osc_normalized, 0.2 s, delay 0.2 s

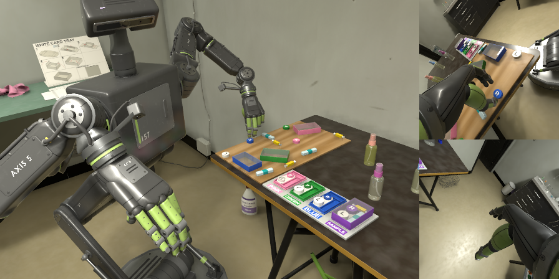R 379 -327 250, 0 0 -100, 100 0 0, 96, tips 15 -12 123, 21 106 124, 4 106 125, -13 107 122, -28 104 102. L 174 443 57, 0 0 -100, -65 76 0, 35, tips 15 -22 125, 24 -72 125, 6 -72 125, -10 -40 66, -22 -39 60. Base. Camera 709 -628 620, -51 74 -44, 84 53 -8

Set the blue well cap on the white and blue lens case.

[0.000, 0.000, 0.000, 0.000, 0.000, 0.000, -1.00, 0.000, 0.000, 0.000, 0.000, 0.000, 0.000, 0.000, 0.000, 0.000, 0.000, 0.000, 0.000, 0.000, 0.000, 0.000, 0.000, 0.000, -0.003, 0.000, 0.000, 0.000, 0.26, 0.000, 0.000, 0.000, 0.000, 0.000, 0.000, 0.000, 0.000, 0.000, 0.000, 0.000, 0.000, 0.000, 0.000, 0.000, 0.000, 0.000, 0.000]
